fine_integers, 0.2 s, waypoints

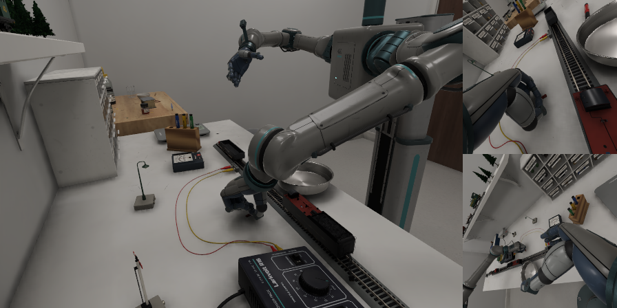R 455 4 282, -31 93 -20, 85 17 -50, 93, tips 15 -10 122, 21 103 119, 4 105 123, -13 105 119, -28 101 98. L 487 435 0, -7 -3 -100, -61 79 2, 0, tips 17 -42 102, 21 -52 100, 7 -33 77, -8 -30 69, -17 -31 61. Camera 523 945 364, 0 -92 -38, -100 3 -5
45490,367,28179,-14043,-11272,-5087,9310,1482,-971,12204,2128,10338,11906,393,10507,12291,-1256,10536,11947,-2836,10150,9843,48719,43494,-23,9938,-28999,66,0,1725,-4180,10174,2060,-5187,10002,686,-3294,7650,-811,-2960,6898,-1718,-3079,6089

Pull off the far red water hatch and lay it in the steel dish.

45498,338,28159,-14043,-11275,-5086,9310,1482,-970,12204,2128,10337,11907,393,10506,12291,-1256,10535,11947,-2836,10149,9843,48768,43308,-41,9948,-28943,-193,0,1719,-3402,10471,1923,-6162,10415,636,-3442,8511,-809,-2960,7531,-1700,-3135,6585
